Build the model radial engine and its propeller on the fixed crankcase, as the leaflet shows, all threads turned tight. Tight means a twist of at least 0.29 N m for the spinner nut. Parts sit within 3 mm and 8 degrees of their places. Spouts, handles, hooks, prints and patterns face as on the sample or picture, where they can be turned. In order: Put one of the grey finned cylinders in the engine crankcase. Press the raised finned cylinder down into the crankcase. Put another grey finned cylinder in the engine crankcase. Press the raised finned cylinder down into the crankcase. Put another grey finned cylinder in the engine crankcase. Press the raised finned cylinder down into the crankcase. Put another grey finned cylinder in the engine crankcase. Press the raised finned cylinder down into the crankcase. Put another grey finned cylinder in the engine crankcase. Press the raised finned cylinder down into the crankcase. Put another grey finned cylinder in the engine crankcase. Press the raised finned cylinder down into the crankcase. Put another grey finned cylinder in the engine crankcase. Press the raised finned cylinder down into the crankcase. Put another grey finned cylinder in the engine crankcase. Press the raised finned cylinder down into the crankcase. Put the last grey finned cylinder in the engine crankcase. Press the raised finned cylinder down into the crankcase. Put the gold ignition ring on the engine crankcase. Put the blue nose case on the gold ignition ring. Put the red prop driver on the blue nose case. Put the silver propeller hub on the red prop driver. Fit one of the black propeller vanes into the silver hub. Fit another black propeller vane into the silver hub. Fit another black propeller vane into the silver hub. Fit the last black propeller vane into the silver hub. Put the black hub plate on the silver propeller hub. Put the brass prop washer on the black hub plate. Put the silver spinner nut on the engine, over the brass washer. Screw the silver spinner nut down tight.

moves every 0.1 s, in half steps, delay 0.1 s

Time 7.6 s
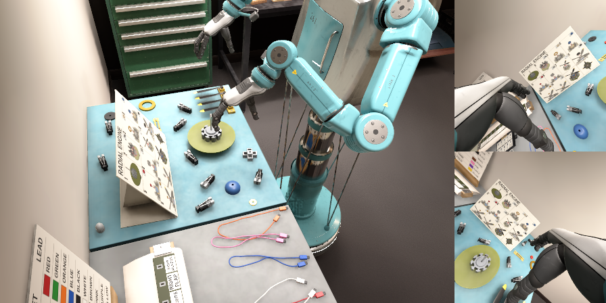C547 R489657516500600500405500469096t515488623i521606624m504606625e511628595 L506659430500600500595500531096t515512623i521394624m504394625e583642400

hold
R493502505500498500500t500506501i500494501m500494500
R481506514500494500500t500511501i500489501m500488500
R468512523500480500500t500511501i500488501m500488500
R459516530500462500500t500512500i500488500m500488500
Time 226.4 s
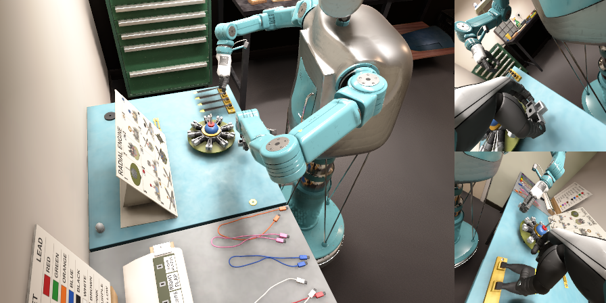C547 R498715545500600500485500401021t517521607i517571607m506544574e552673616 L516723478500600501507501400048t515485624i521422625m504421625e532651387

L421428545500480500500e468464539
L419432545500478500500e468464545
L417436544502480500500
L424446543502486500500
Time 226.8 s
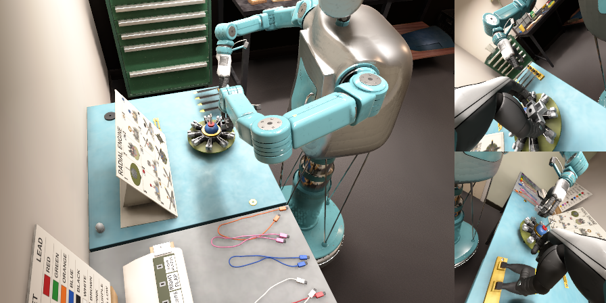C547 R498715545500600500485500401021t517521607i517571607m506544574e552673616 L499708487500600501522501402048t515485624i521422625m504421625e525643395

L434460538500490502500
L451482525500494502500
L470500515
L487508507
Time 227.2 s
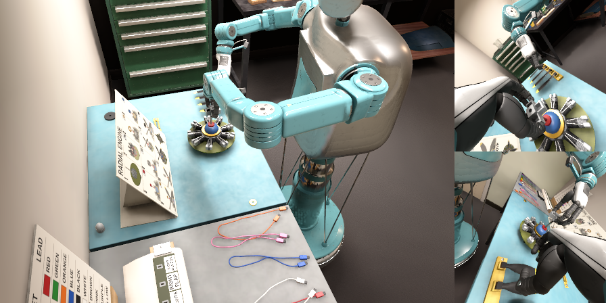C547 R498714545500600500485500401021t517521607i517571607m506544574e552673616 L487702494500600502528502404048t515485624i521422625m504421625e521641404

hold
hold
hold
L498502498502500500500
L496506498502500498500
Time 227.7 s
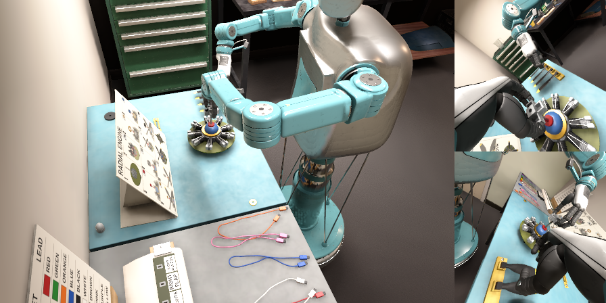C547 R498714545500600500485500401021t517521607i517571607m506544574e552673616 L486702495499600502528502404048t515485624i521422625m504421625e520642406

L496510498
L498510500
L500512500
L500516500t499487499
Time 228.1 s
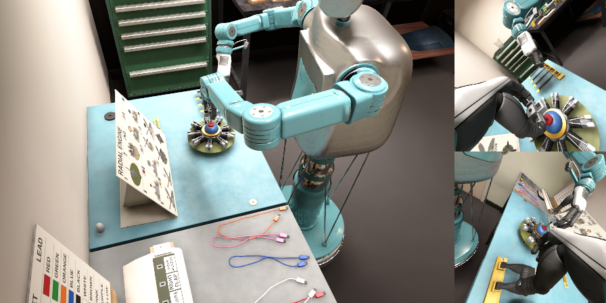C547 R498714545500600500485500401021t517521607i517571607m506544574e552673616 L485704494500600503528502404048t516485624i521422625m504421625e520643405

L500518500
L500516500
hold
hold
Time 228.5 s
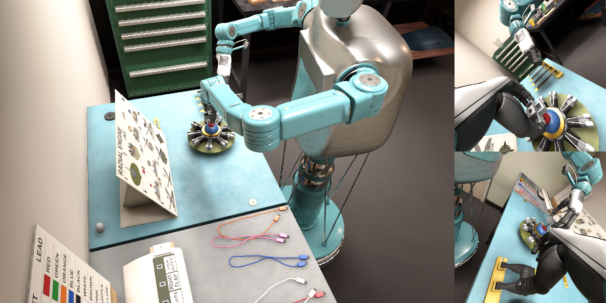C547 R498714545500600500485500401021t517521607i517571607m506544574e552673616 L486707494500600503528503404049t515486625i521422625m504422625e520645406

hold
L498514500
L498526500
L498532500e500512504
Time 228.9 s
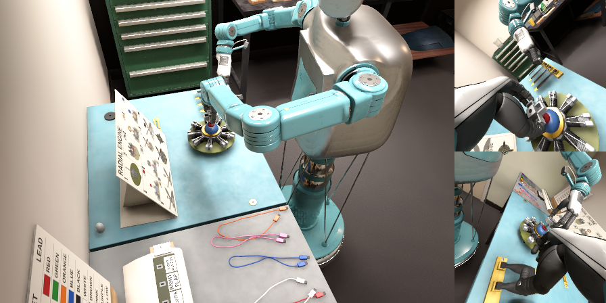C547 R498714545500600500485500401021t517521607i517571607m506544574e552673616 L486709494500600503528502404049t515486625i521422625m504422625e520646406

L500528500e500510504
L500522500t501486498e502510500
L498516500e502510500
L498510500e500504502
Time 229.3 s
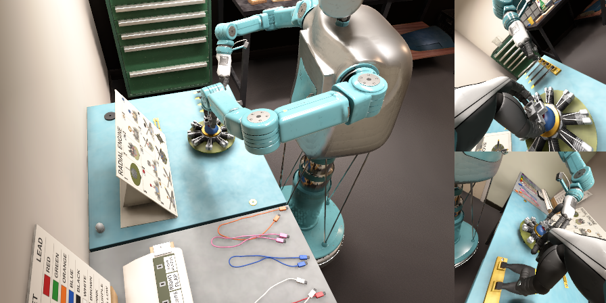C547 R498714545500600500485500401021t517521607i517571607m506544574e552673616 L486714494500600503528503404049t515486625i521422625m504422625e520648407

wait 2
L500502498t500489499i500507499m500503500
Lt500496500i500502500m500501500
L500500500t500501500i500499500m500499500
Lt500501500i500499500m500499500
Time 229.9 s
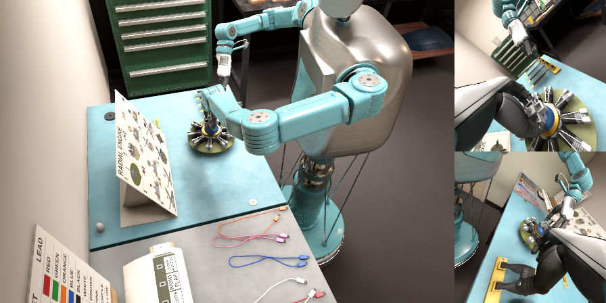C547 R498714545500600500485500401021t517521607i517571607m506544574e552673616 L486715494500600503528503404050t515487625i521421626m504421625e520649407

L500498500t500502500i500498500m500498500
L500496500t500502500i500498500m500498500
L500484500t500506500i500494500m500495500
L500474500t500504500
L500472500
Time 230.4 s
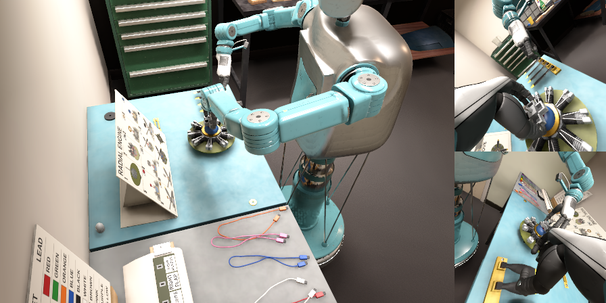C547 R498714545500600500485500401021t517521607i517571607m506544574e552673616 L485714494500600503528502404056t515490625i522418626m504418625e520648407

L500474500
L500484500m500499500
L500494500
hold
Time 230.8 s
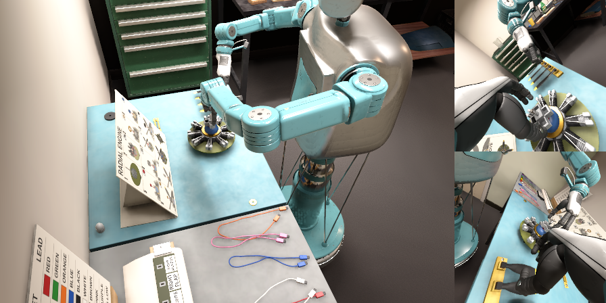C547 R498714545500600500485500401021t517521607i517571607m506544574e552673616 L485709494500600503528503404062t515492625i522414626m504415625e520645406

hold
L500484498
L501466494
L500458476
L502462454e518476458
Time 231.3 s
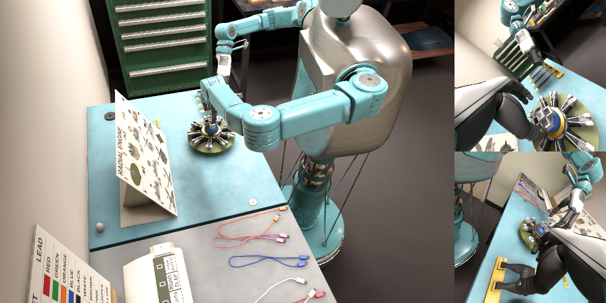C547 R498714545500600500485500401021t517521607i517571607m506544574e552673616 L485705494500600503528503404063t515492625i522414626m504415625e520644405

L505478424500498500500e530482439
L507494400498496500500e543492424
L507508388498494500500e552504421
L507516386498494500500e558508423
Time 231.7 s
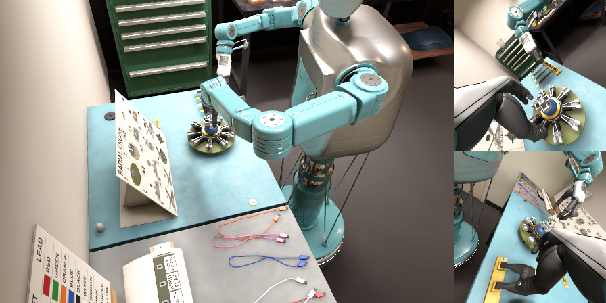C547 R498714545500600500485500401021t517521607i517571607m506544574e552673616 L486700479500600502529502404063t515492625i522414626m504415625e527640393

L507526386498494498500e561510429
L508532392496492498500
L507540404
L505546422498496500500
